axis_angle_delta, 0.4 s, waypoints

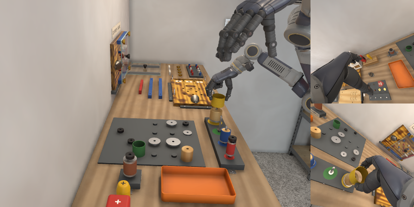R 279 -383 141, 1 0 -100, 93 -36 1, 50, tips 15 14 125, 23 79 126, 6 79 125, -10 41 57, -21 41 52. L 506 106 459, 0 0 -100, -100 0 0, 96, tips 15 12 123, 21 -106 124, 4 -106 125, -13 -107 122, -28 -104 102. Base. Camera 821 569 574, -24 -88 -41, -97 24 4

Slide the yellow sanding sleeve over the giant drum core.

right position: 0.0 0.0 -1.3; rotation: -0.16 0.66 -0.73 0.3; gripper: 3.6; thumb: 0.1 1.2 -0.1; index: -0.1 -0.5 -0.1; middle: 0.0 -0.5 -0.1; ring: -0.1 0.2 -0.1; little: 0.0 0.0 -0.1
left position: 0.0 0.0 0.0
base: 0.0 0.0 0.0
